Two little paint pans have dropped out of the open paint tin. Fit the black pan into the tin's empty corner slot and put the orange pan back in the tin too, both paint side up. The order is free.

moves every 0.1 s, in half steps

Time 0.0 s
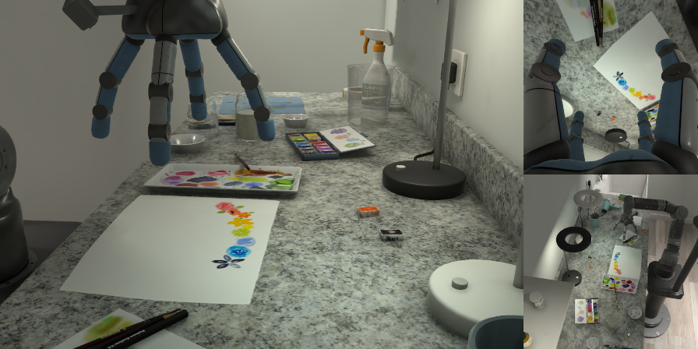C519 R480531384500600500509500600150t500414647i586500647m500586647r414500647e390487378

hold
R507504504501492498500t500506500i494500500m500494500r506500500
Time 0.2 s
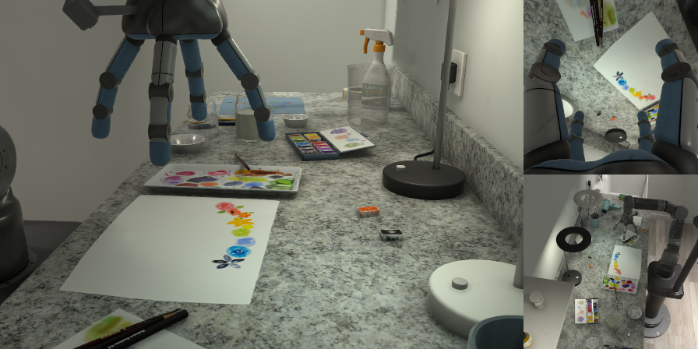C519 R480531384500600500509500600150t500414647i585500647m500585647r415500647e390487378

R518512509500480496500t500512500i489500500m500489500r511500500
R536522518500464493500t500511500i489500500m500489500r511500500
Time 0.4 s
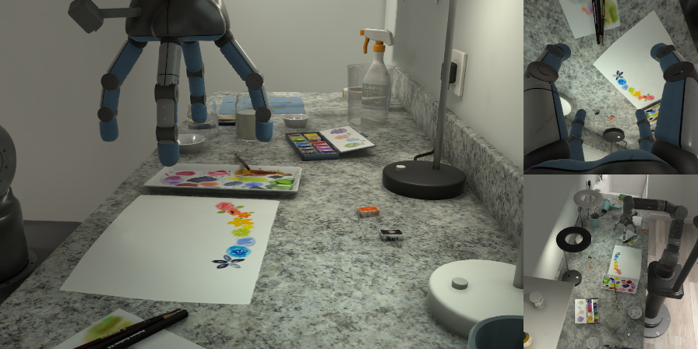C519 R481532384501600500504500600138t500423647i577500647m500577647r423500647e391487377

R554534528498450489500t500509499i490500499m500490499r510500499
R570544536497438486500t500506500i489500500m500489500r511500500
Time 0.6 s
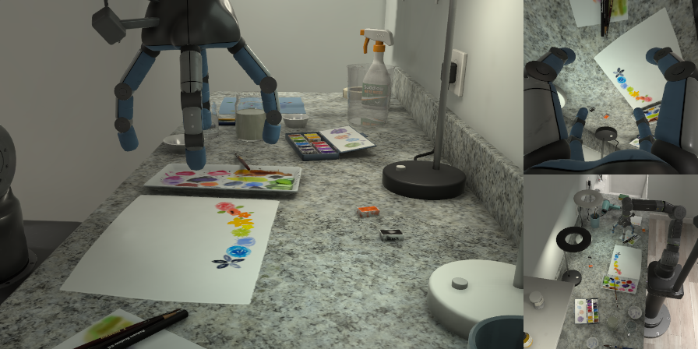C519 R485535386504600500491500600126t500429647i571500647m500571647r429500647e393488375

R580552542495426485500t500505500i489500500m500489500r511500500
R588556545493416481500t500505500i488500500m500488500r512500500
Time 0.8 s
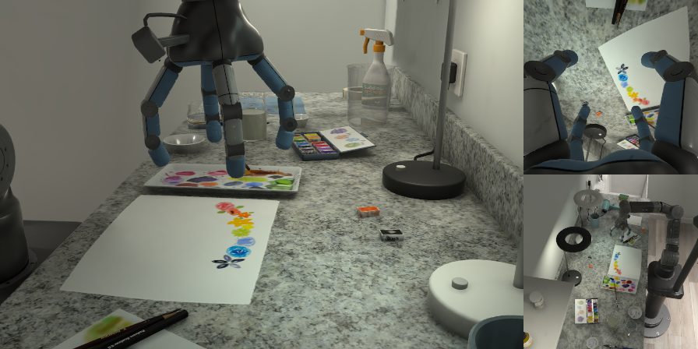C519 R491539390508600500472502596116t500432647i564500647m500564647r436500647e397490373

R591556547490406479500t500507500i489500500m500489500r511500500
R593556548486400477500t500508500i489500500m500489500r511500500
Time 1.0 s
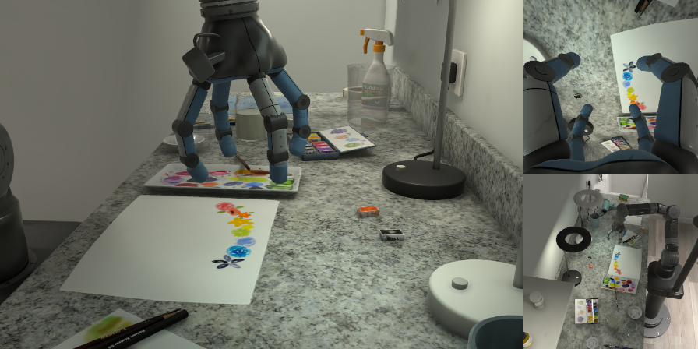C519 R499543393513599500450506586105t500436647i557500647m500557647r443500647e402493370

R593556548484396477500t500508500i488500500m500488500r512500500
R593554551479392477500t500509500i488500500m500488500r512500500
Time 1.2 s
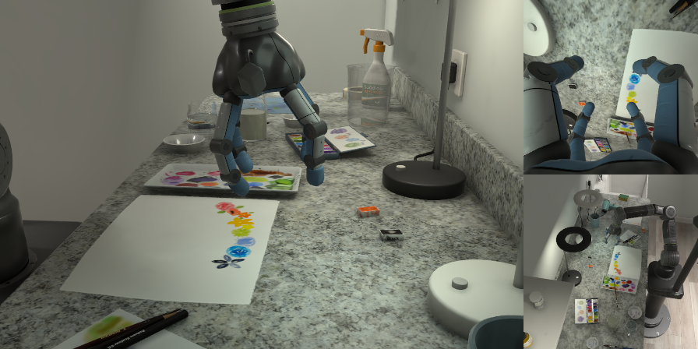C519 R506547397519598500429513569093t500441647i550500647m500550647r450500647e407497368

R594554549476390475500t500509500i488500500m500488500r512500500
R596550550471390474500t500509500i488500500m500488500r512500500
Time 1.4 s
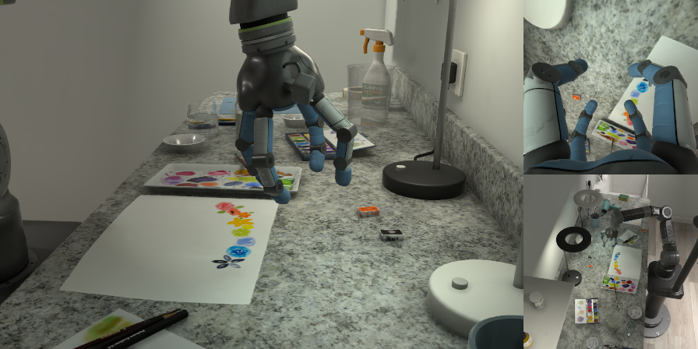C519 R513551400525597500413522545080t500447647i543500647m500543647r457500647e412500366

R596548550469390475500t500511500i488500500m500488500r512500500
R598544551466394476500t500512500i487500500m500487500r513500500e575550491
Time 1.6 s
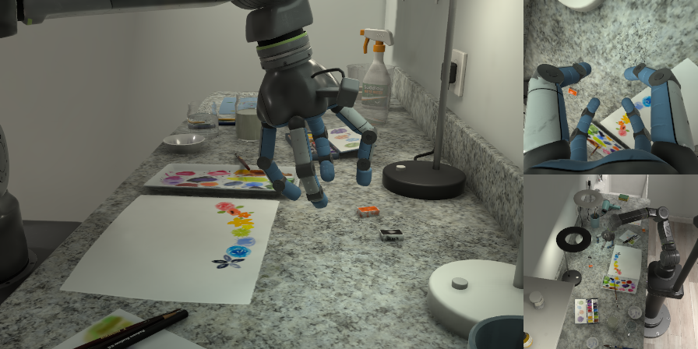C519 R520555404531595500406530517066t500454647i536500647m500536647r464500647e418504365

R598542551464396474500t500512500i494500500m500494500r506500500
R598540551463402476500t500513500i494500500m500494500r506500500
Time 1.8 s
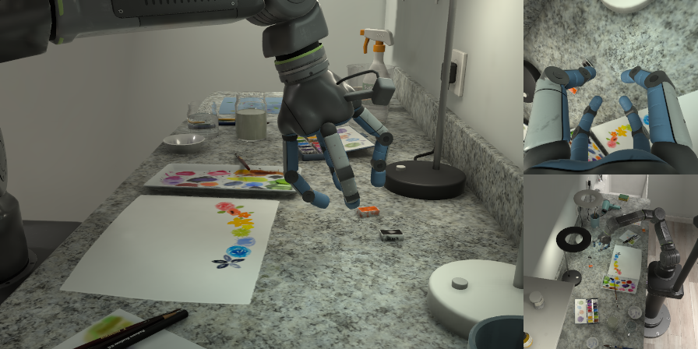C519 R528558408537593501408536488053t500462647i531500647m500531647r469500647e424507364

R596536550462410478500t500507499i498500499m500498499r502500499
R589532546464418479500t500506498i487500496m500487496r513500496
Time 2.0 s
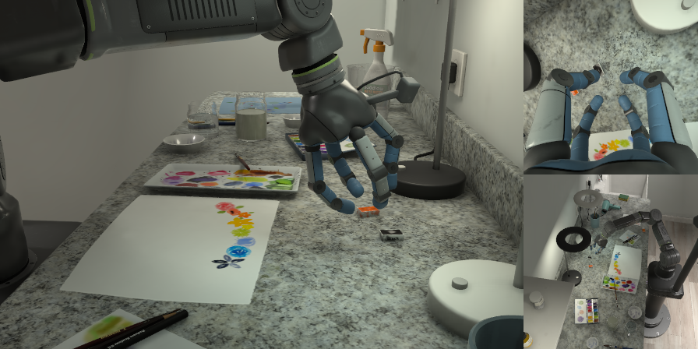C519 R535560412541591501415539463045t500468646i529500646m500529646r471500646e429511365

R578526541466428483500t500503500i499500500m500499500r501500500
R564520534469438485500t500503500i496500499m500496499r504500499
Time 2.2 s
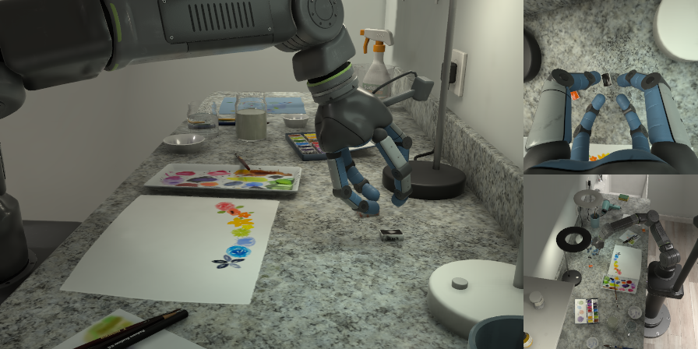C519 R542563415545589501426538445039t500470646i525500646m500525646r475500646e434513366

R549514527473450487500t500510497i488500495m500488495r512500495
R534510517480464490500t500500501i502500501m500502501r498500501
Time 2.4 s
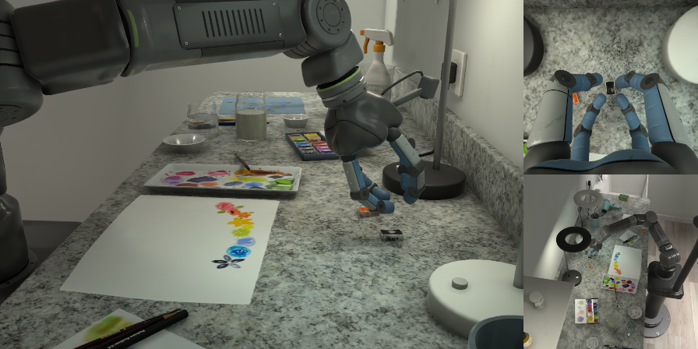C519 R545563417548588501436536433028t500475645i519500643m500519643r481500643e437514368

R520506510488478492500t500499501i507500502m500507502r493500502
hold
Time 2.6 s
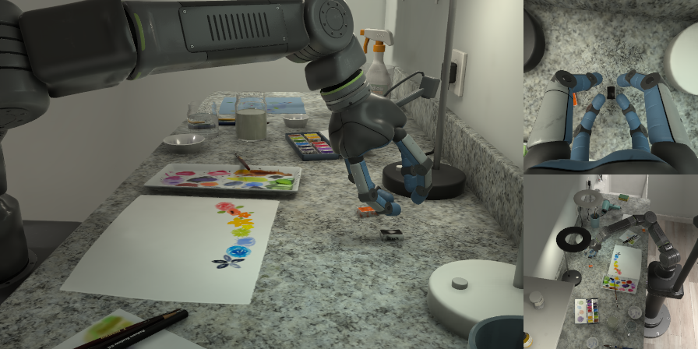C519 R547564418550587501440535428037t500472646i525500646m500525646r475500646e438514368

hold
hold
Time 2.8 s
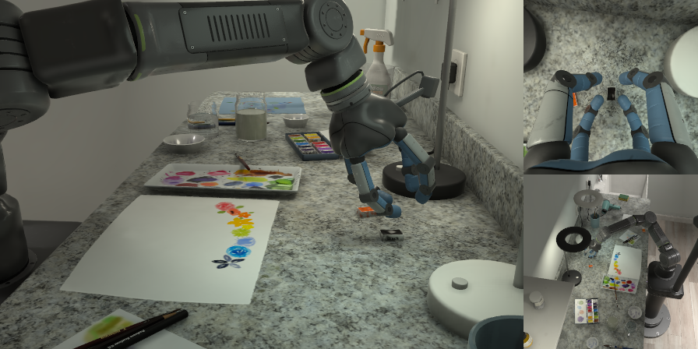C519 R547564418550586502441535427040t500472646i528500646m500528646r472500646e439515368

hold
R501512498
R501526498
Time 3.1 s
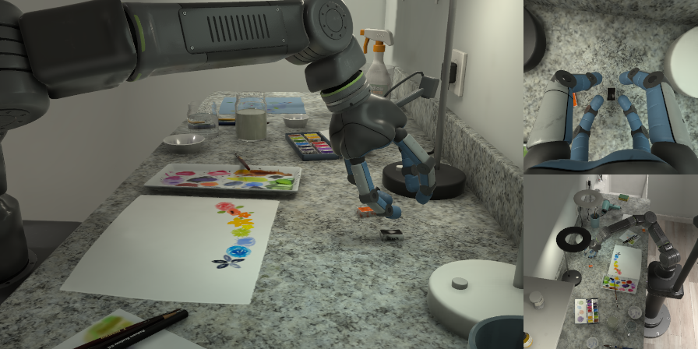C519 R547565418550586502441535427040t500472646i528500646m500528646r472500646e439515368

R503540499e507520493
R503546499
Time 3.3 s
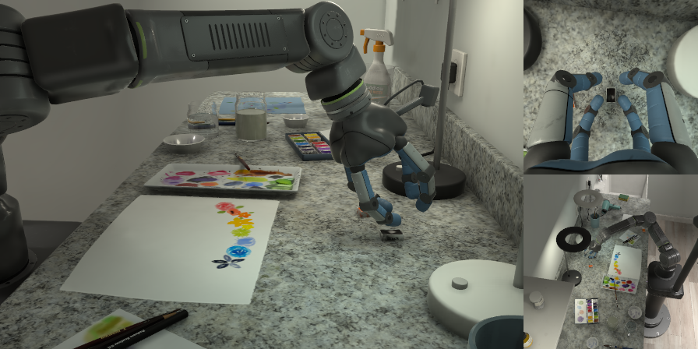C519 R548568418550586501441535427040t500472646i528500646m500528646r472500646e439516368

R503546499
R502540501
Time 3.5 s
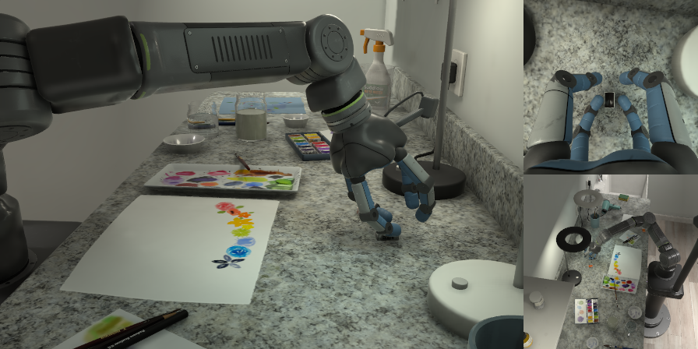C519 R548571418550586502441535427040t500472646i528500646m500528646r472500646e439517367

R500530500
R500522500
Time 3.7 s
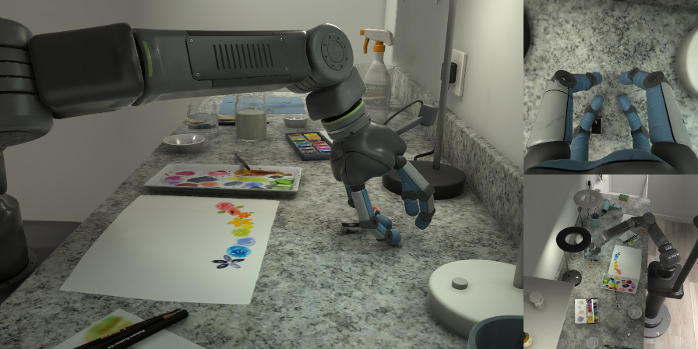C519 R548573418550586501441535427040t500472646i528500646m500528646r472500646e440518367

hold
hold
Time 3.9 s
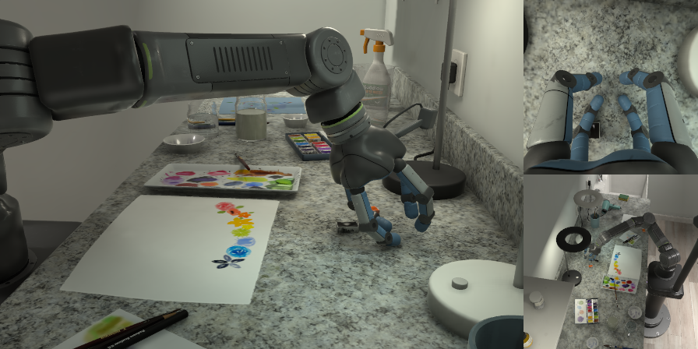C519 R548574418550586502441535427040t500472646i528500646m500528646r473500646e440519367

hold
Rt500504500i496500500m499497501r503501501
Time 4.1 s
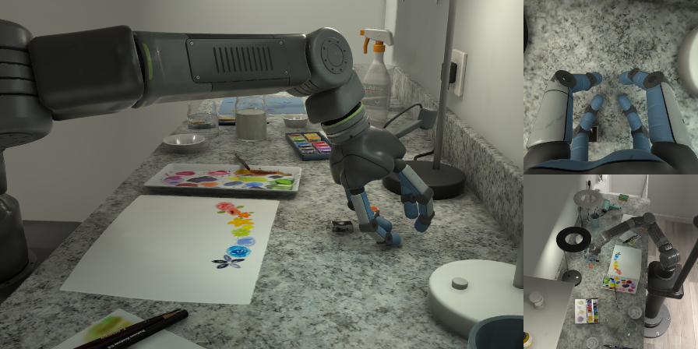C519 R548574418550586502441535427039t500472646i528500646m501527646r473499646e440519367

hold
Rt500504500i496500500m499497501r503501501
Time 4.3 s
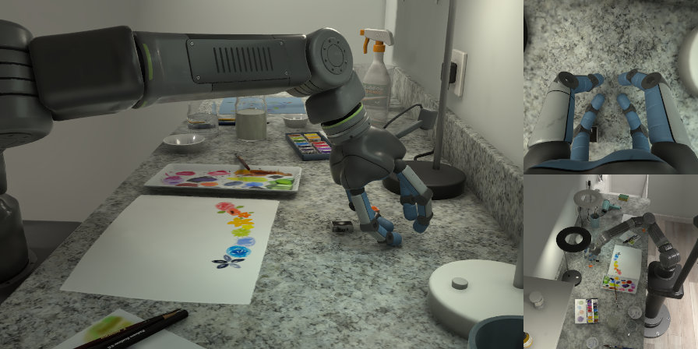C519 R548574418550586501441535427033t500475646i525500646m501524646r476499646e440519367

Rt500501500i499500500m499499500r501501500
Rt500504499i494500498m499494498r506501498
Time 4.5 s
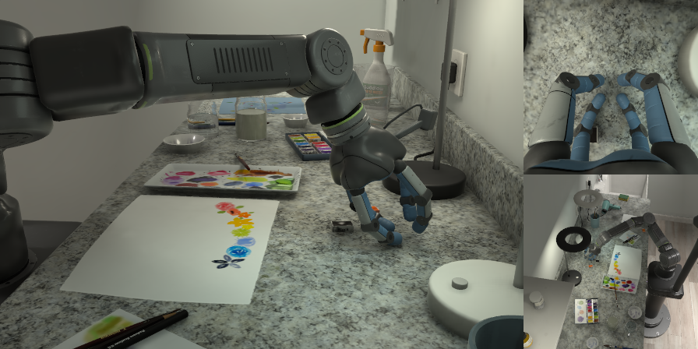C519 R548574418550586501441535427031t500476646i524500646m500523646r477500646e440519367

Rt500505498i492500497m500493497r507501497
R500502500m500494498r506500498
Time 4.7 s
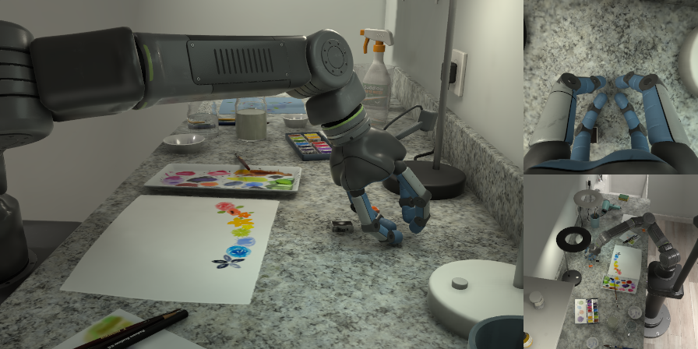C519 R548575418550586501441535427022t500480645i519500644m500518644r482500644e440519367

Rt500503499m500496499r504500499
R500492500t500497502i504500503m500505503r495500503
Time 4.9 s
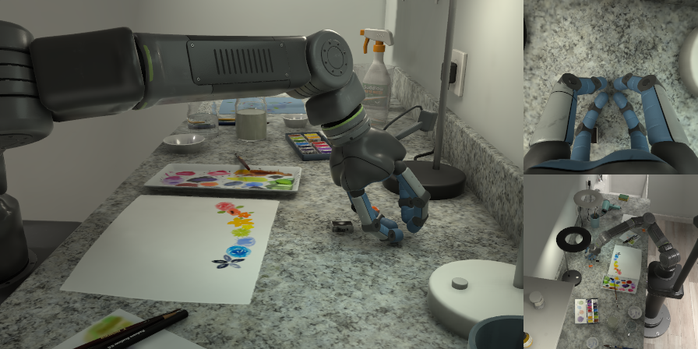C519 R548575418550586502441535427019t500481645i517500644m500517644r483500644e440519367

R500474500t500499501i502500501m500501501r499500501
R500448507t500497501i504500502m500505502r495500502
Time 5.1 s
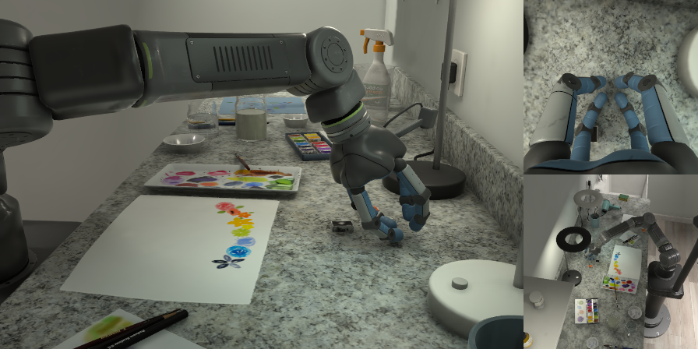C519 R548573418550586502441535427024t500479646i520500645m500519645r481500645e440518367

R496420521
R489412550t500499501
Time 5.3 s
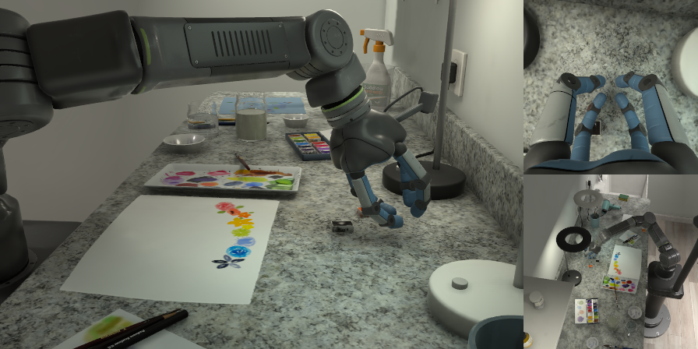C519 R548567419550586501441535427027t500478646i521500646m500521646r479500646e439517368

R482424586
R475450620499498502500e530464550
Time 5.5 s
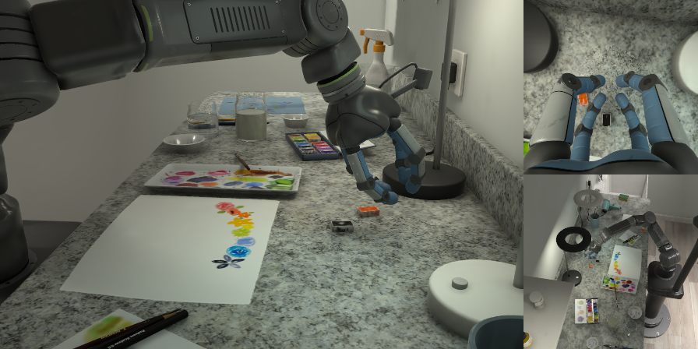C519 R546561426550586502441536427028t500478647i521500646m500522646r478500646e440513370

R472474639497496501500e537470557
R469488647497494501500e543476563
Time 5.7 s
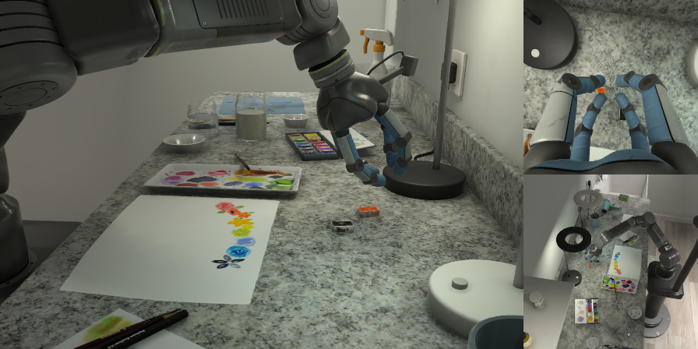C519 R544559436550587502442535426028t500478647i522500646m500522646r478500646e443511374

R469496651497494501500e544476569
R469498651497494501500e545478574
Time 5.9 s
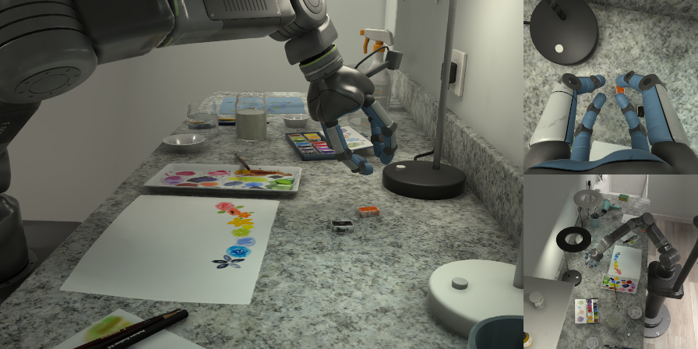C519 R542559448550587502443534425028t500478647i522500646m500522646r478500646e446509379

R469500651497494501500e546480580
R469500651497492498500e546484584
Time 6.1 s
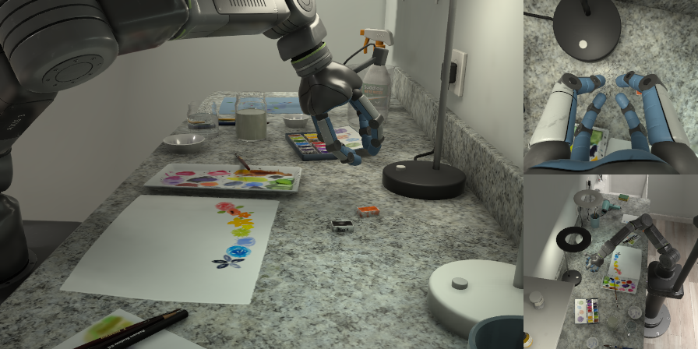C519 R539559459550587502444534424028t500478647i522500646m500522646r478500646e449507385

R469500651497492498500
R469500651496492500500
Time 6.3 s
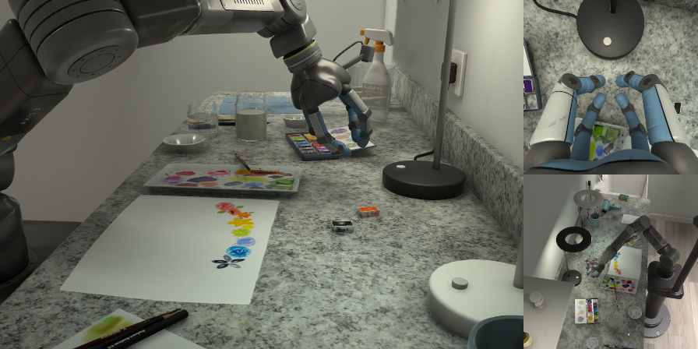C519 R537559470550586502446533423028t500478647i522500646m500522646r478500646e453506392

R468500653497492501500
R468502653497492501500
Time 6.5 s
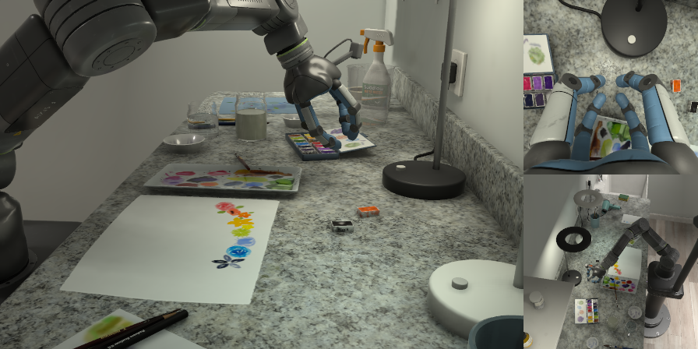C519 R535559482550587502447532421028t500478647i522500646m500522646r478500646e456505400

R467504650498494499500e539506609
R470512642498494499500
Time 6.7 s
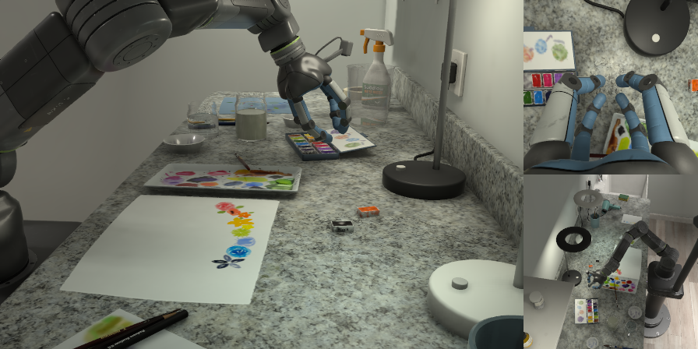C519 R532559493550587502449532420028t500478647i522500646m500522646r478500646e459505408

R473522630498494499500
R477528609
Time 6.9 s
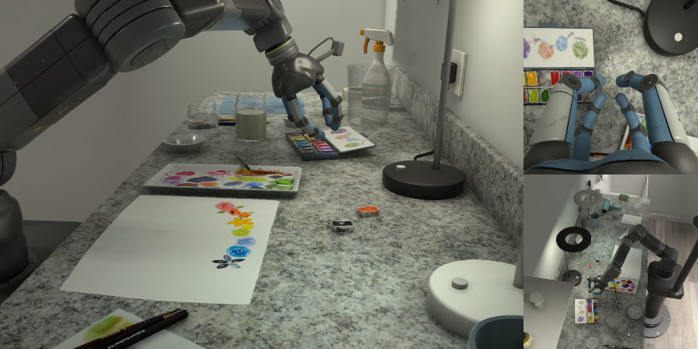C519 R530561503550587503450531419028t500478647i522500646m500522646r478500646e461506416

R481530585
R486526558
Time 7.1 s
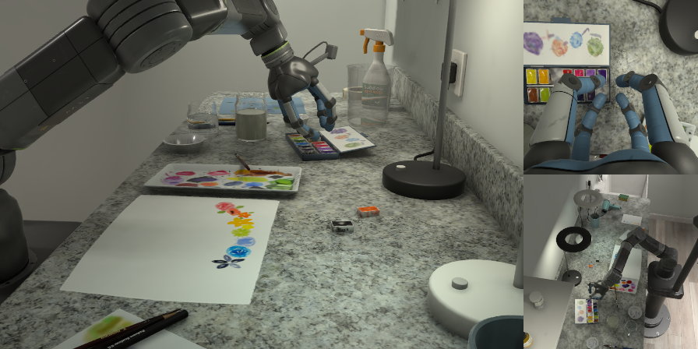C519 R528563510550587503451531419028t500478647i522500646m500522646r478500646e463507422

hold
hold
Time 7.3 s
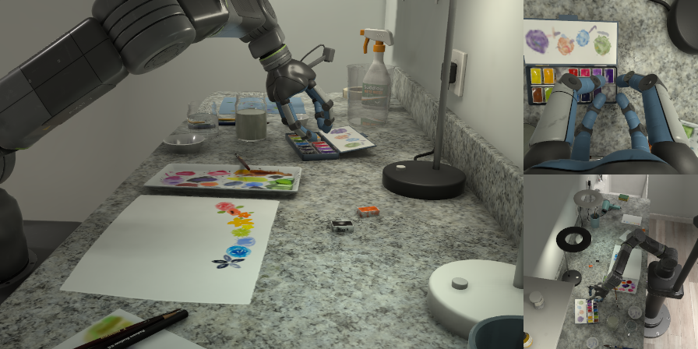C519 R528564512550586503451531419028t500478647i522500646m500522646r478500646e464508425

hold
hold
hold
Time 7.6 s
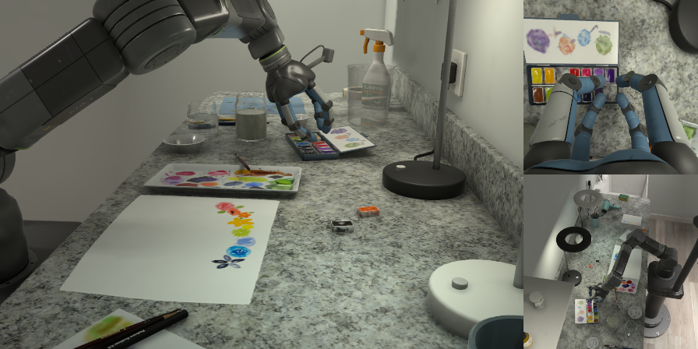C519 R528565512550586503451531419028t500478647i522500646m500522646r478500646e464508425

R501500479t500494500i506500500m500506500r494500500
R503500454500502500500i507500500
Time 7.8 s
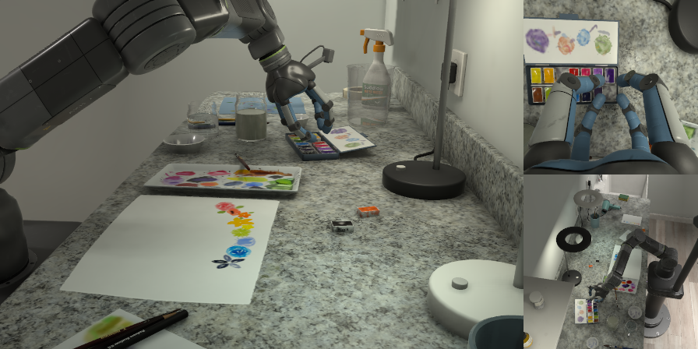C519 R528565511550586503451531419034t500475647i524500646m500525646r475500646e464508425

R504498417t500495500
R505498389502504501500e476484404
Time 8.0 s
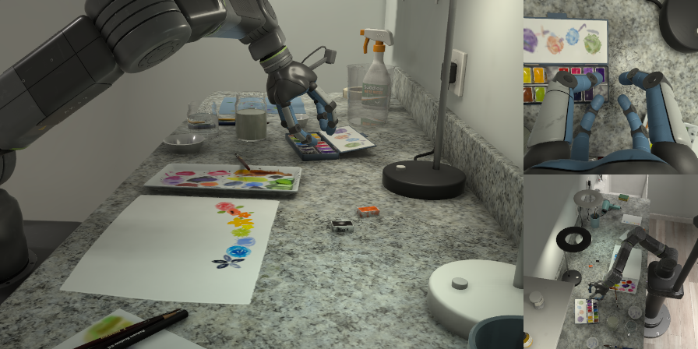C519 R528564505550586503450531419039t500472647i528500646m500527646r473500646e463507421

R506498366502504501500e467486386
R506500354502506501500e459490379
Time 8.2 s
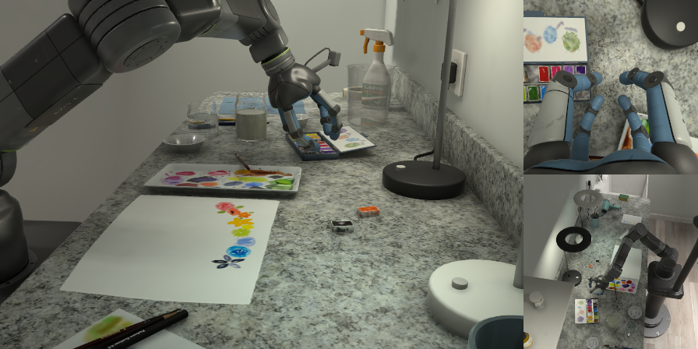C519 R529564495550586503449532420040t500472647i528500646m500528646r472500646e461506412

R505498348503506499500e451490378
R504498346503508499500e446494382
